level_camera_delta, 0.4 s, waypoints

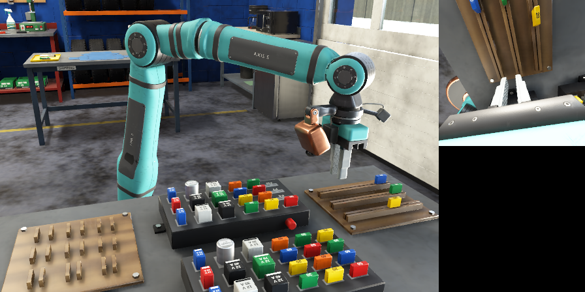R 274 377 829, -1 100 -1, 30 0 -95, 18. Camera 460, 0 36 93, 100 0 0

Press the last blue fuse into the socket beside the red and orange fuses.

R625520575500500499500
